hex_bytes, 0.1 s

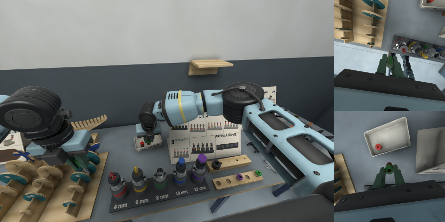R -95 464 387, -12 98 17, 96 7 27, 23. L -264 331 183, -2 100 1, 99 1 16, 15. Base. Head -10 35. Camera 605, 0 58 81, 100 0 0

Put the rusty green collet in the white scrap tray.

8D97E08A4824839835FFC800800800800800800FFF800800800800800
